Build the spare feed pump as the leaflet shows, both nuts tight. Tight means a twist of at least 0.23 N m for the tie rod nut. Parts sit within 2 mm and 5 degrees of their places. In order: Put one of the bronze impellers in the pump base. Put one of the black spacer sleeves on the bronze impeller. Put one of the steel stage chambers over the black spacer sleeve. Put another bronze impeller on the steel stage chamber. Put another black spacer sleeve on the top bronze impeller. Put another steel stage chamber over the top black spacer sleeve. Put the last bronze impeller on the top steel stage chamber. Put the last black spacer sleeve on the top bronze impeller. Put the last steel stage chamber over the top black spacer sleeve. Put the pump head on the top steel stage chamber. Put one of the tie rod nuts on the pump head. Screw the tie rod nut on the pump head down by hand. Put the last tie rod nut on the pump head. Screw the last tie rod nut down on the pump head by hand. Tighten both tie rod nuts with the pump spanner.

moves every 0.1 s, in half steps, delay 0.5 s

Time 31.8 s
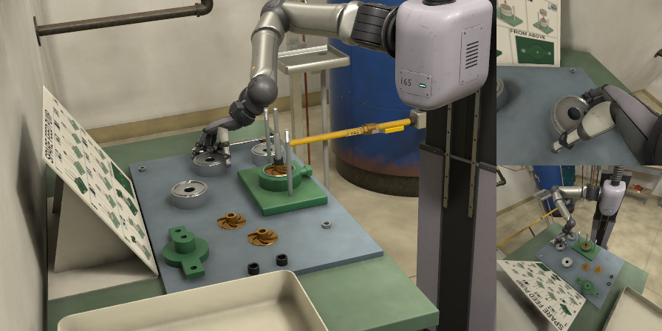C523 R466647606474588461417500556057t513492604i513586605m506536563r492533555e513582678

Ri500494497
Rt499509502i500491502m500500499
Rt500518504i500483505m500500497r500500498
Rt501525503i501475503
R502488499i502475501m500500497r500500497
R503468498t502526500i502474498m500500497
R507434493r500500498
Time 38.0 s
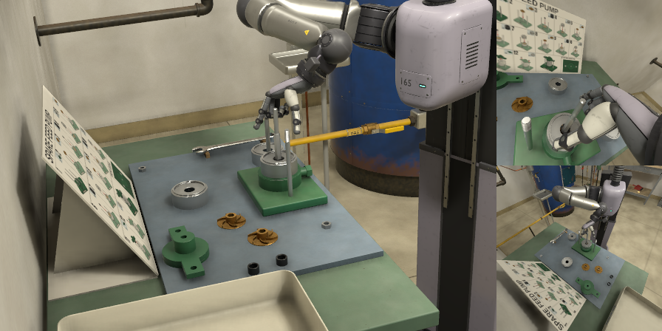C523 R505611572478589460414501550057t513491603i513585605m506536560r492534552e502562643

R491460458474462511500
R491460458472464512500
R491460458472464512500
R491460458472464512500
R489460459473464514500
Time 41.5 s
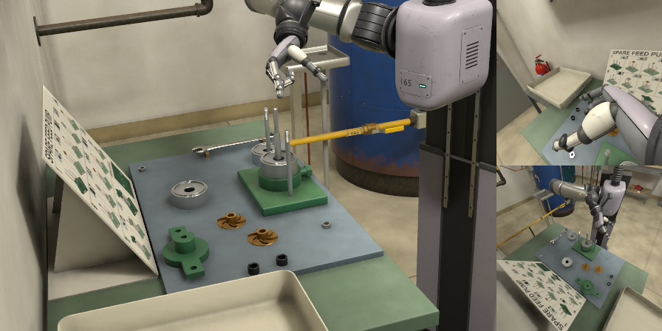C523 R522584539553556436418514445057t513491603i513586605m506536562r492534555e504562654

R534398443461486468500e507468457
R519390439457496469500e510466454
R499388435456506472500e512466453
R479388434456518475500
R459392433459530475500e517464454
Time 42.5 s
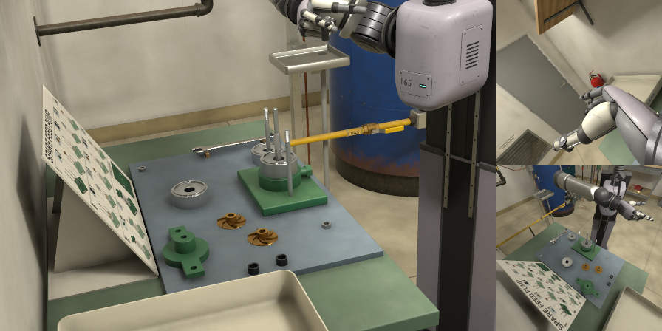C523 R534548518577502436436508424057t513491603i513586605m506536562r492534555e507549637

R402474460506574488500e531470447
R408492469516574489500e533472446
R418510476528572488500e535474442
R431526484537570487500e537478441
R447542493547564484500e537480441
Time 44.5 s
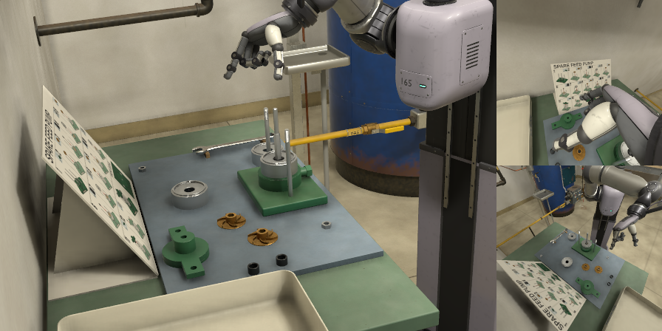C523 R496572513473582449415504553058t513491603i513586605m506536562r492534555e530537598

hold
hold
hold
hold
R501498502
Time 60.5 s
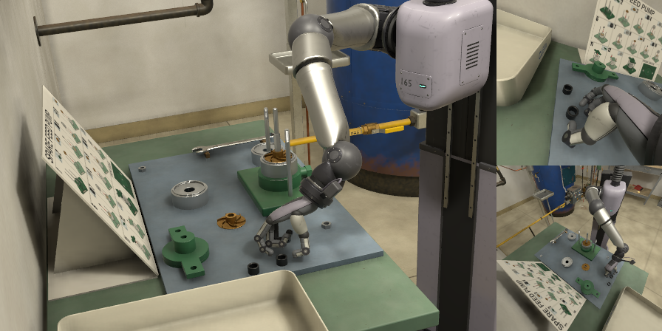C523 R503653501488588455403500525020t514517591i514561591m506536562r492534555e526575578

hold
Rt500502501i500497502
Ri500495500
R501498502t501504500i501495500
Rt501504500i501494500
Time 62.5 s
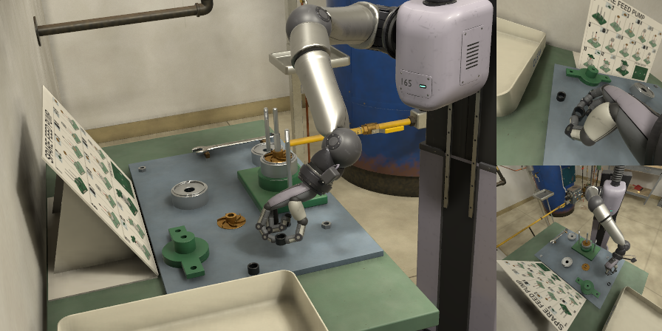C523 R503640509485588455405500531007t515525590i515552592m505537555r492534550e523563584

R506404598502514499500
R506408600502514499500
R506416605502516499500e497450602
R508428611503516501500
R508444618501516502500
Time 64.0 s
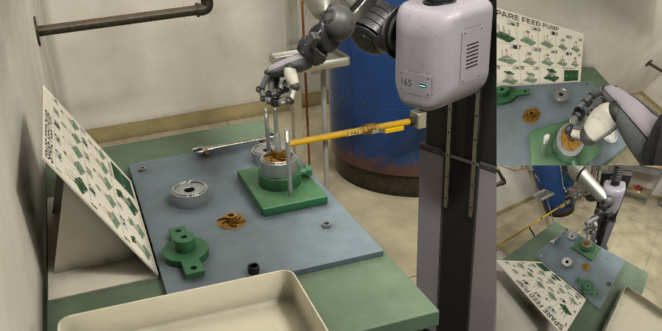C523 R505603568474588460417500555008t515525590i515552592m505538553r492536547e520533638

hold
hold
R502502496496500501500
R501506494493500500500
R501520494493500500500
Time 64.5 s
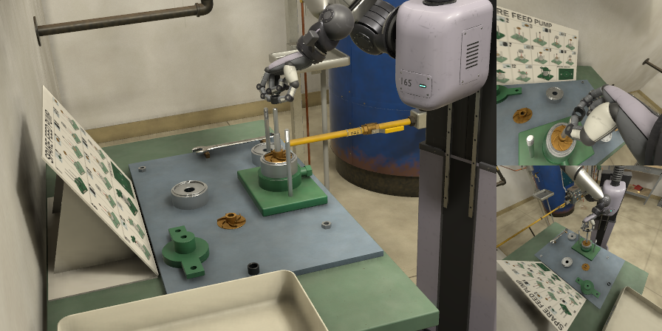C523 R505603571473588461417500556008t515525590i515552592m505538553r492536547e520533640

R501536497
R502556499
R502570499
R503582498
R502584499
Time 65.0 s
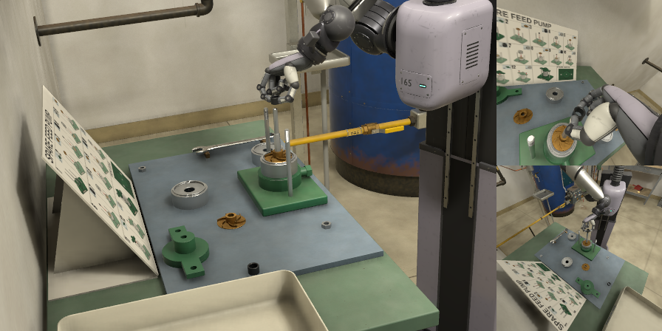C523 R505604571473587459418501557008t515525590i515552592m505538553r492536547e519533639

R502578499
R502568499
R504556499
R504540499
hold
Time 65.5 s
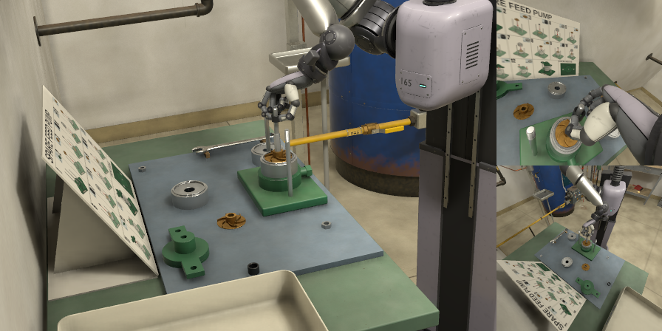C523 R505617571473587458418502557008t515525590i515552592m505538553r492536547e515537631

hold
hold
hold
hold
Rt500503499i501495498
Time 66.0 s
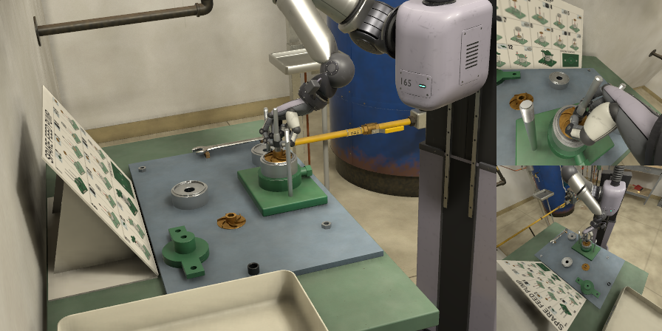C523 R505629571473587458418502557007t515526590i515552592m505538553r492536547e512542624

Rt500499500i500499500
R504496499t500498500i500501500
R504490499t500497501i500503500
R504472499500504500500t500496500i500504500e503492515
R502450499500510500500t499493500i499509499m500499502r500499502
R502420499500516500500t498486502i498516500m500500505r500499504
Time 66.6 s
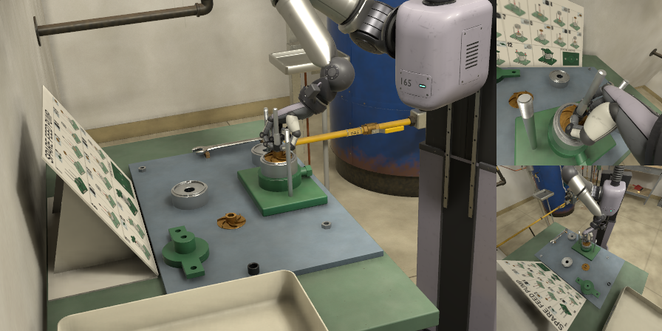C523 R505630571473587458418502557008t515525590i515553592m505538553r492536547e512542624

R499398498500520500500t498484508i498521509m500500506r500498505
R486390497502528499500t499483513i499523513m500500505r500499505
R469400497502536499500t500479510m500500505r500499504
R449434496503542498500i501507503r500500503
R431474494504544499500t499491500i500503499
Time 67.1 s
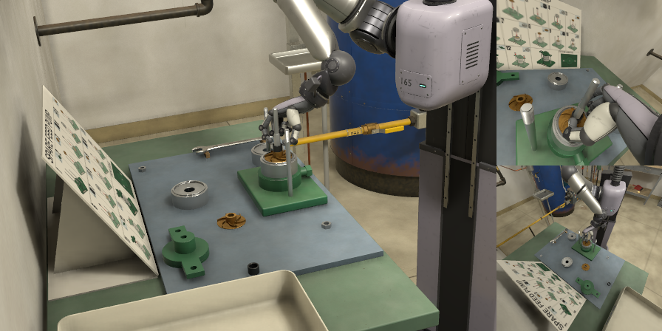C523 R505623571471587459420502560021t514516591i514563592m505537555r492535549e514539627

R413516494504546499500i500502499m500500501
R402546495503546501500
R398566497503546501500
R401578497503542501500
R408588497503530501500
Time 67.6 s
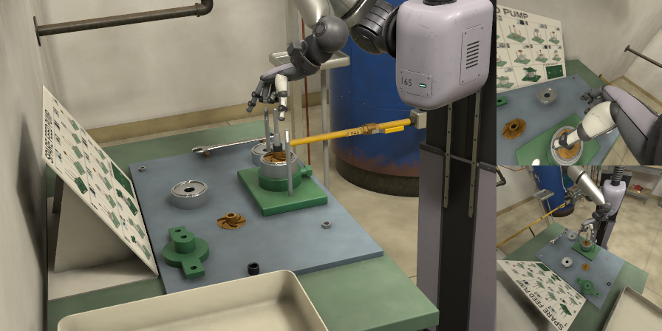C523 R497607571464588468437502578059t513490603i513587605m505537562r492534555e518535631

R416596497
R427600499
R438596501
R452584501
R464568500
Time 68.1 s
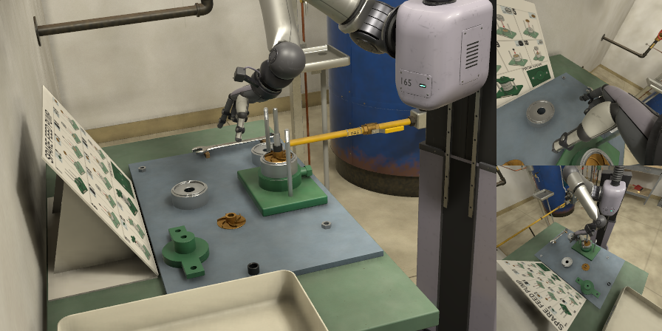C523 R477619570457589483463500593059t512490603i513585605m505537562r492534555e512544619

R478544500
R490524500
hold
hold
hold
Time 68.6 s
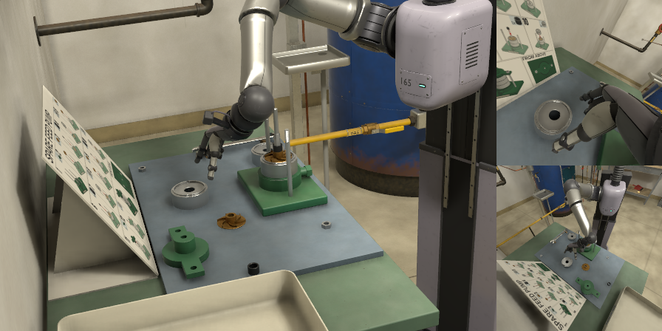C523 R464638570456589484465499594059t512490603i513585605m505537562r492534555e507556613

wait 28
R488514494
R478528489
R471534486
R475530488
R483518492
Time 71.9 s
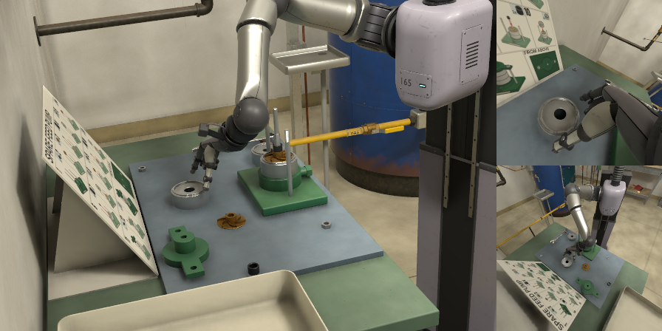C523 R463641570456588484465500594059t512490603i513585605m505537562r492534555e506559612

R492508496498500501500
Ri500504499
hold
Ri500504499
Ri500502499
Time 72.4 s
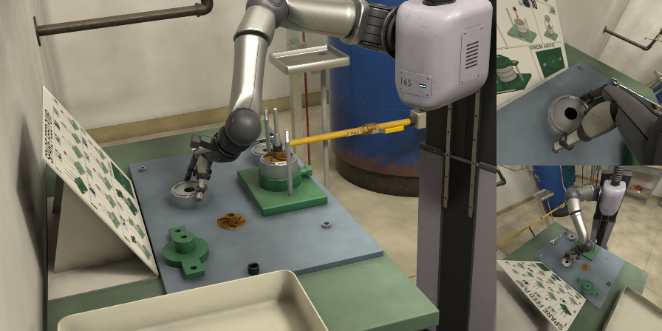C523 R458646568456588484465499594059t512490603i513586605m505537562r492534555e505564609

R503498501
Rt500508500i500493502
Rt500509499i500489499
Rt500508498i500490498
Rt500506496i500497500
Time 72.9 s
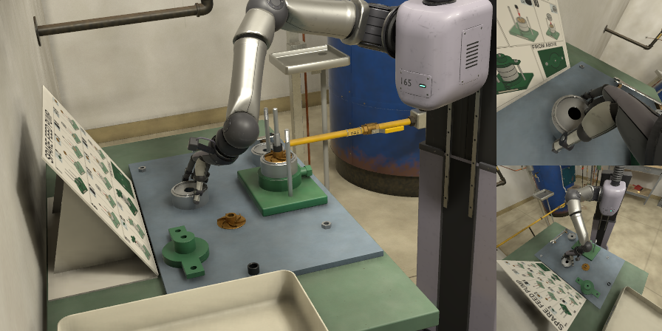C523 R457647568456588484465500594061t512490603i513590604m505537562r492534555e505565609

Rt501512502i500490504m500500499
Rt501518503i501479504m500500497r500500498
Rt502523503i502470502
Rt502525501i502473501m500500497r500500497
R502488499500498500500t502526499m500500497
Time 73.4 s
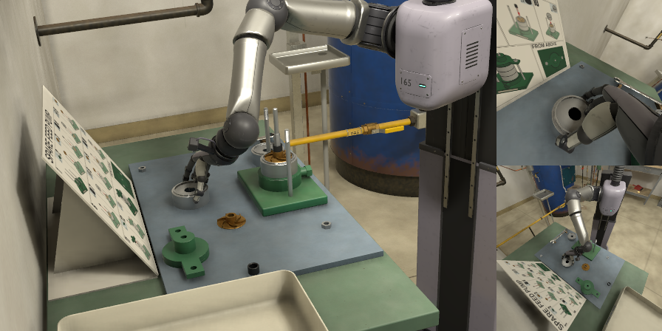C523 R457647568456588484465500594050t512497602i512584602m505537562r492534555e505565609

R502470499500496500500t501527499r500500498
R502442499500494500500m500500497r500500498
R503412501500490500500
R511388502500488500500t502525499m500500498r500500498
R518374502500486500500m500500498r500500498
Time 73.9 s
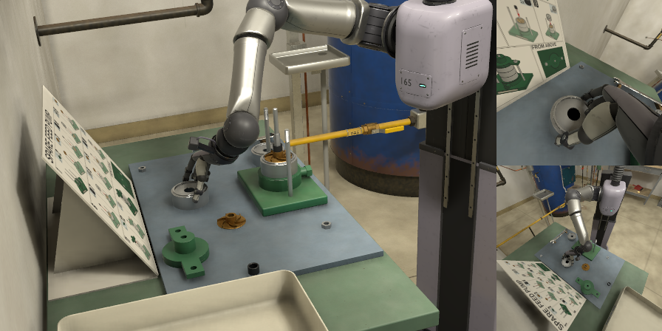C523 R458647568456588484465500594049t513497604i513581605m505537558r492534552e505564609

R534372503500484500500
R552378505500482500500
R572386506500482500500m500501499r500501499
R591398508500484500500e533440555
R599406510501484502500
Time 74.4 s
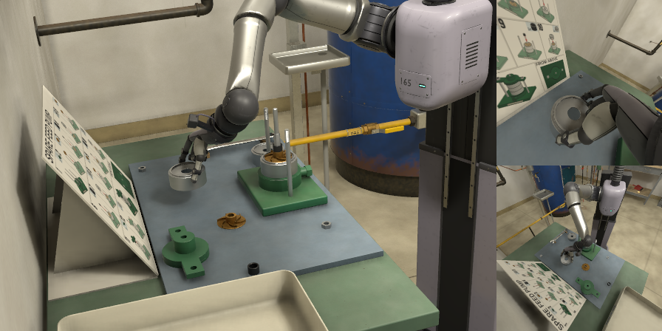C523 R458630568457588481459500591049t512498604i513582605m505537555r492534549e507554615

R606414510501484502500
R611422509500484500500i500474500r500501499
R616432510500484500500
R616450510500486500500
R613470510502486499500
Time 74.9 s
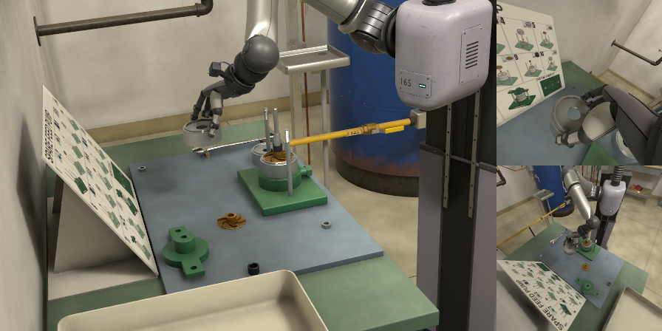C523 R472608569460588475448500586049t513498604i513582605m505538553r492535548e513540626

R601488509502488499500
R585500507502490499500
R561504504
R537504501500496500500
hold
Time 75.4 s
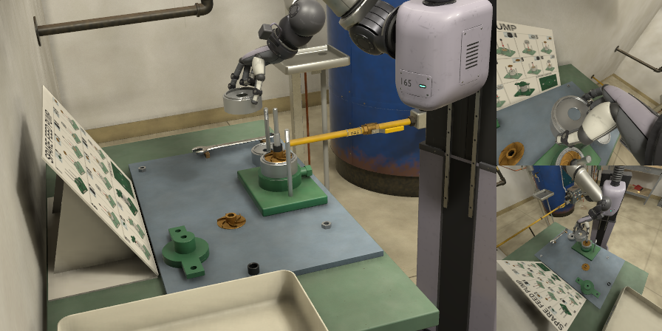C523 R494596571462588471439500579049t513498604i511582605m505538553r492536547e521532634

hold
hold
R503498501
hold
Rt500525499i503473500
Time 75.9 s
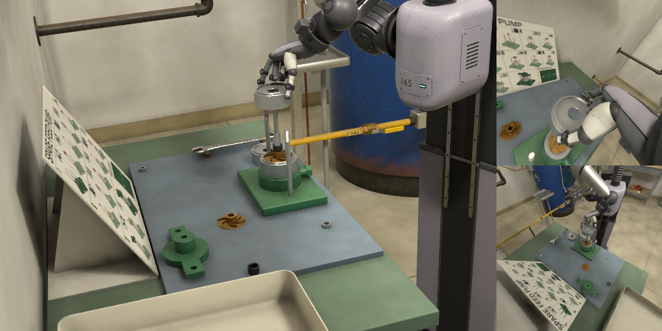C523 R506597572464588470435500576049t513498604i511582605m505538553r492536547e524529634

hold
R502500499
R502504499498500501500
R502520499
R503540501
R503562501
R502580499
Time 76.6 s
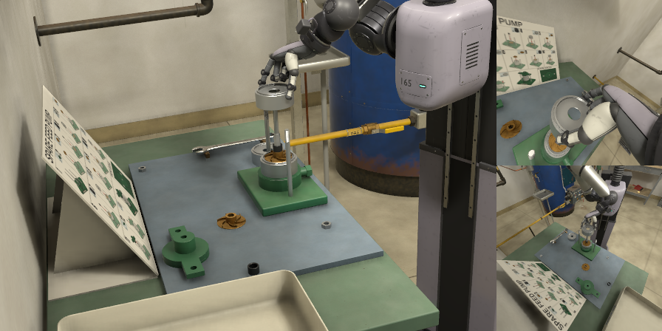C523 R506597572464588469435500576049t512499604i513582605m505538553r492536547e524529634

R502590499
R504594499
R504588499
R503580501t503524499
R503562501
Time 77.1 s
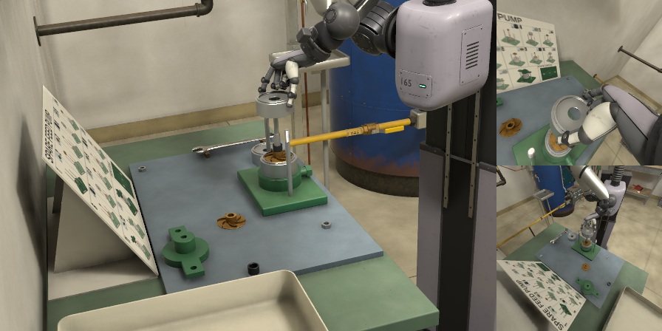C523 R506604572464588469435500576049t512499604i513582605m505538553r492536547e522531629

R503544501
R503524501
hold
R503502501
hold
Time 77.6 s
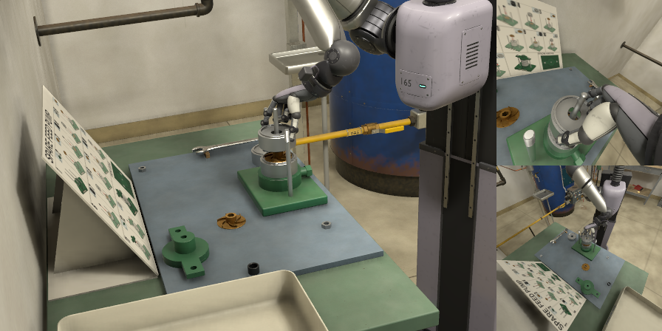C523 R506622572464588469435500576049t512499604i513582605m505538553r492536547e518537619

hold
Rt500519500i500480501
R502498499t500506501i500493501
Rt500499500i500501500
R502494499500498500500t500498500i500502500
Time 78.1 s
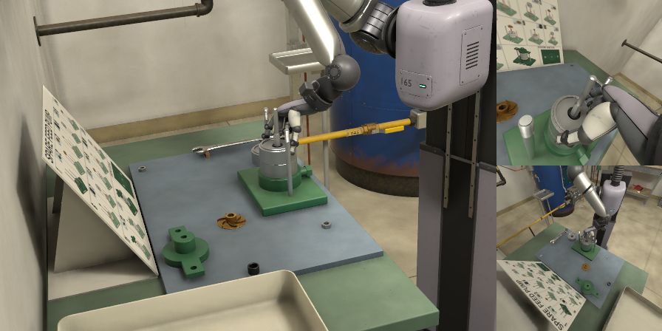C523 R506627572464588469435501576051t513497604i513583605m505538553r492536547e517539617

R502482499500492500500t500497500i500503500
R502466499500482500500t500497500i500503500
R501446502500472500500t500496500i500503500m500499504r500499504e504478565
R499436503500466500500m500500505
R501448502500472500500m500500505r500500505
Ri500501500m500500505r500499505
R502486499m500499504
Rm500499503r500499503
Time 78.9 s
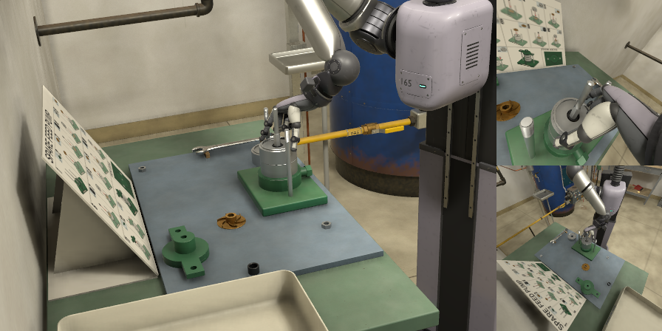C523 R506621572468588465428501569058t513492604i513588604m505537555r492535549e518536622

R502498499
Rm500500501
R502486499500494500500t500507499i500491498
R502462499500486500500t500512495i500485491
R500430500500474500500t500514489i500486488
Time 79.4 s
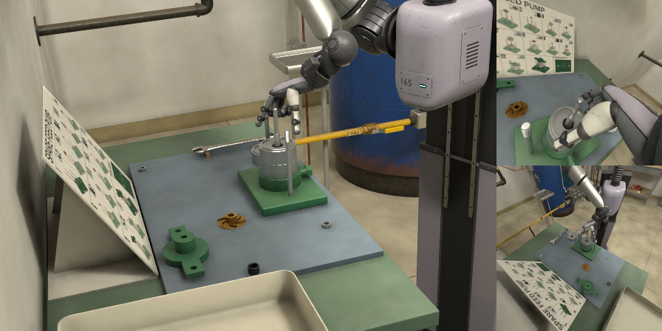C523 R506616572471588462421501562059t513491604i513588604m505537561r492534555e518534630

R498402501500464500500t499512487i500490489
R495390496500456500500t500507496i500498500e501520618
R487392487500450500500t500511499i501489498m500500498r500500498e483546609
R469408475501450502500t500502497i500498498m500500501r499500500e471560585
R448430460501450502500t500507497i501493497m500500499r500500499
R435454445501450502500t500497497i500504499m500500501r500500501
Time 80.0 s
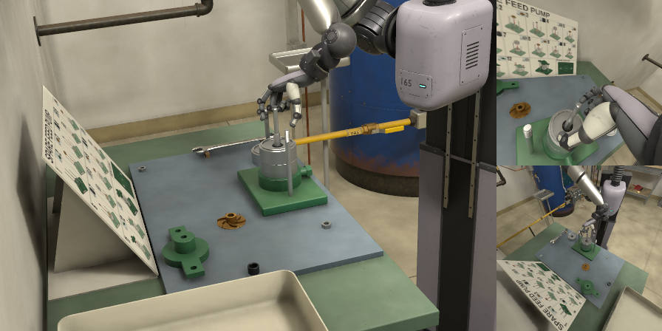C523 R506607572476588459415501552034t513507595i513570594m505537562r492534555e520533640

R424478431498448501500
R420502429499448503500i499504499
R422526432499450503500
R432550443499450503500
R446574452498450501500
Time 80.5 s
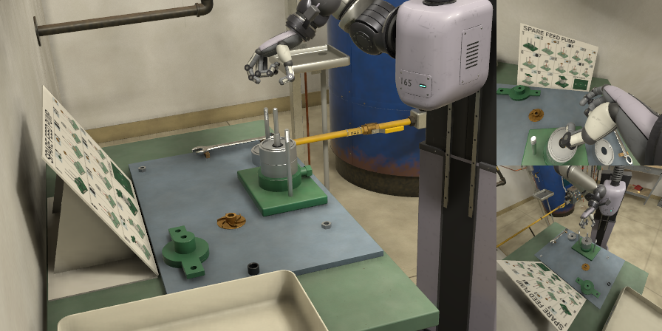C523 R499590566491588454402501521023t513515591i514563592m505537562r492534555e516541656

R458596463498450501500
R468612471500450500500
R474622477500450500500
R478626479500450500500
R480628482498450501500
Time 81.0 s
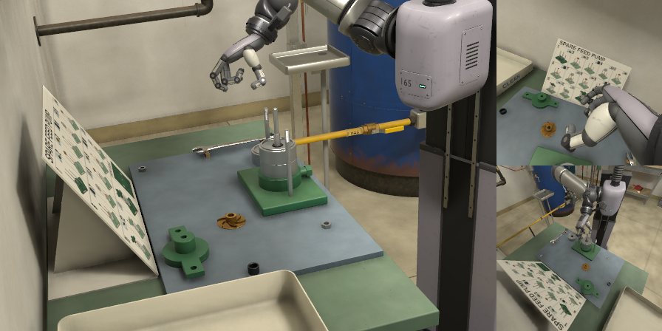C523 R486594555506588453401500489028t513511591i513567591m505537562r492534555e510549653

R482628481498450501500e471560464
R480624482498450501500e471566462
R482616481498454501500e473578465
R481602484499458503500
R487586487499466503500
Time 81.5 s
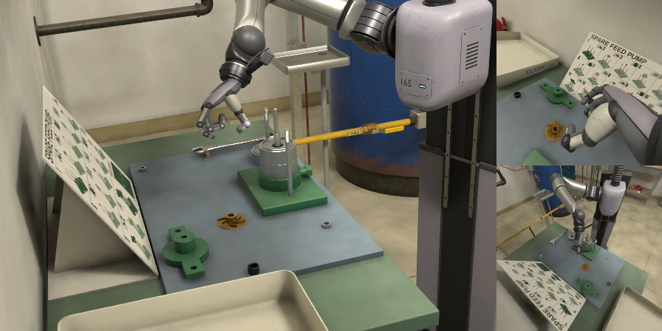C523 R480619549523588459412501452028t513511591i513567591m505537562r492534555e504559649

R492564491499474503500
R497538495498484501500
hold
R501504497
hold
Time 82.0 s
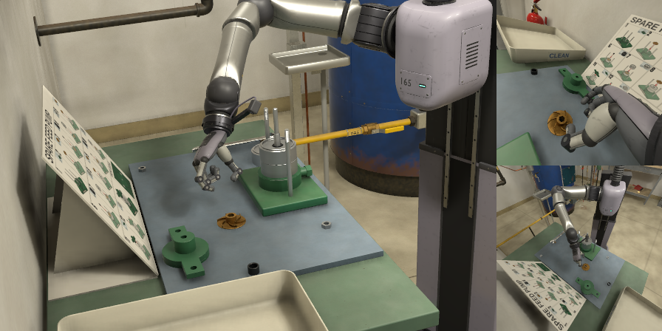C523 R476642546535588468431501428028t513511591i513567591m505537562r492534555e499575642

hold
hold
hold
hold
hold
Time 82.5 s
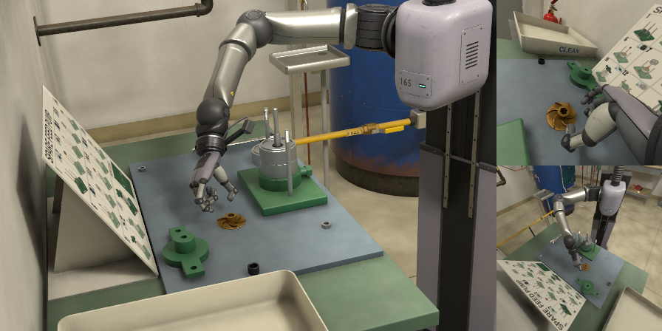C523 R475647545536588470436500423028t513511591i513567591m505537562r492534555e498581641

R515512490t500505500i500495501
R525524480
R532530476i501495500
R527528479t501503500
R520518486
Rt500501500
Rt500501499i501495499m500500499r500500499
Rt500501500i500499500m499500500r500500501
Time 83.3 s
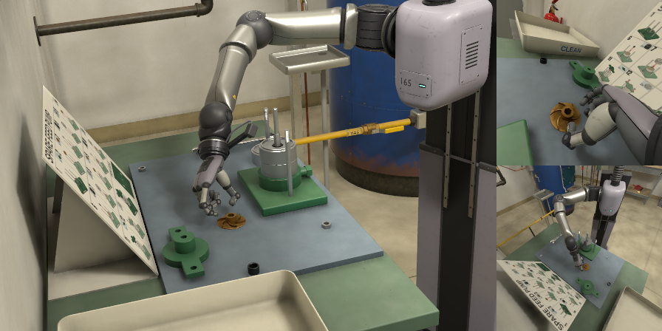C523 R478650543536588470436500423022t513515591i513563592m505537562r492534555e498581639

Rm500500501r500500501
Rm500500501
Rt500504500i500495500
Rt500505500i500495500r500500499
Ri500495500
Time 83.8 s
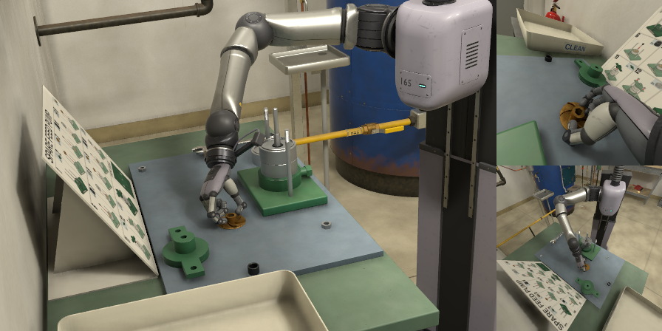C523 R480652541536588470436500423018t514518590i514559591m505537562r492534555e498581637

Ri501495500
Ri500500501
Rt501502500i500501500
Rt500500499i500498499m500500499
Rt500502498i501494497m500500497r500500498
Rt500504498i501492497
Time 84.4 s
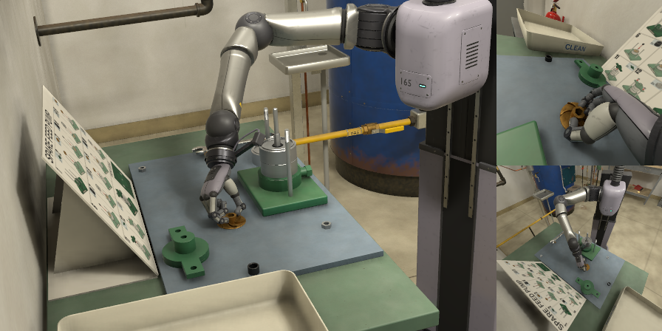C523 R480652541536588470436500423011t514523591i514556592m505537563r492534555e498581637

Rm500500497r500500497
R502486499t501507498i501494498m500500497
R502468499500498500500i501493498r500500498
R502438499500496500500t501507497m500500497r500500498
R504408499501492502500t501508497i501492497r500500498
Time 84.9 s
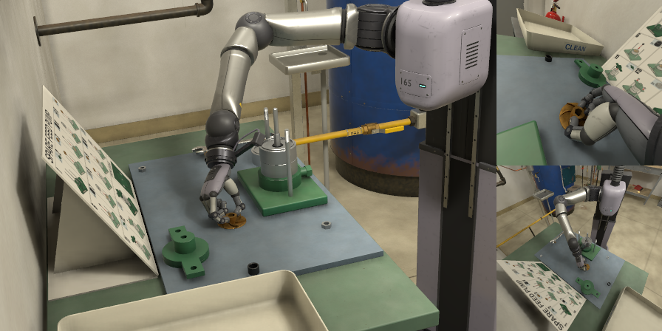C523 R480653541536588470436500423009t514523590i515553591m505537560r492534554e498581637

R507384503501490502500m500500497r500500498
R512370511500490500500r500501498e509452535
R524368525500490500500m500500498r500501498
R536372538500490500500
R548380552500488500500
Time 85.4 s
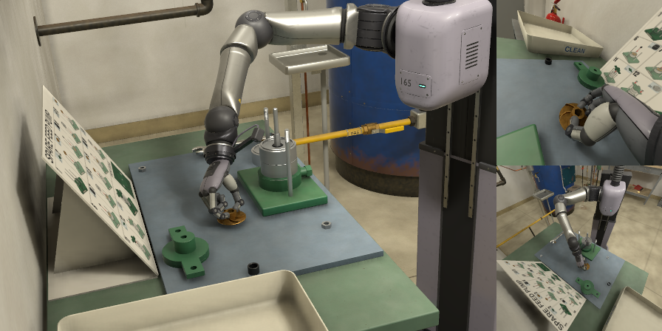C523 R480645541537588471438500422008t514524590i515553592m505537556r492534551e498578639

R557390562500488500500i502491496m500501499r500501499
R566398571500488500500
R572406577500490500500
R574424580502490499500
R574448580502490499500
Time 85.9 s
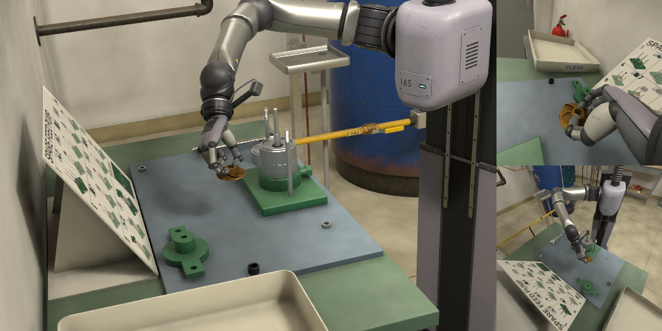C523 R484622545538588473443500418008t514524590i515553592m505537554r492535548e501569649

R568474575502490499500
R557494562
R543504545500494500500
R527506525
R513504513
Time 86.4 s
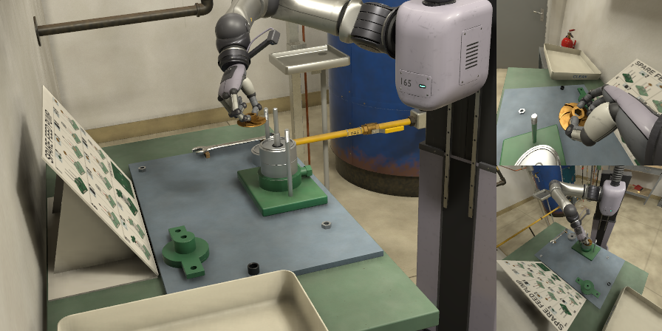C523 R496603560540588476449500414008t514524590i516552592m505538553r492536547e507568666

hold
R503500501
hold
hold
hold
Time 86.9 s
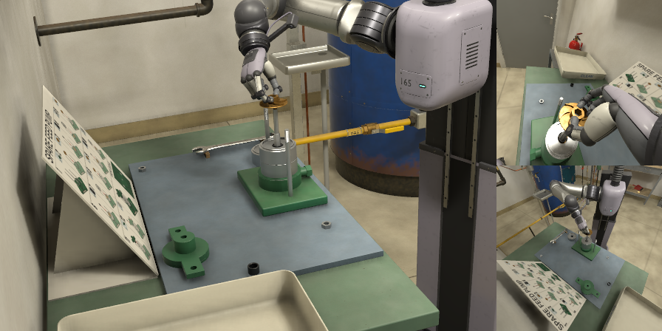C523 R506602571541588477452499412008t514524590i516552592m505538553r492536547e511572675

hold
R502498496t503508497
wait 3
R502500499
hold
hold
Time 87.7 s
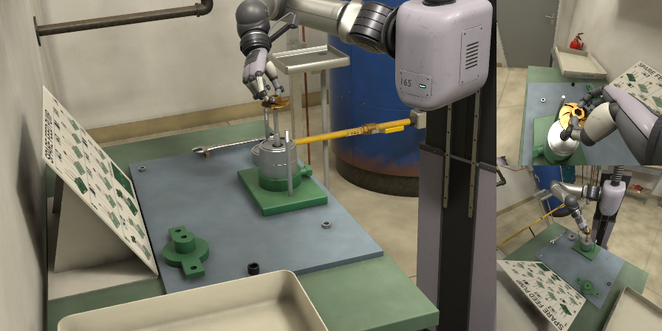C523 R506602571541588478453500412008t515524591i516552592m505538553r492536547e511572675

R500502500499514503500
R500508500499526506500
R500522500497526507500
R502540499498518504500
R502564499499512503500
R501580497500508500500
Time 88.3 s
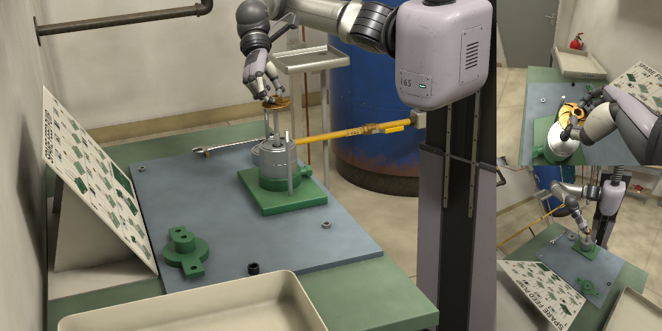C523 R506603571541588477451500413008t516524591i516552592m505538553r492536547e512572675

R502586499
R502580499
R503566501
R502548499
R502528499
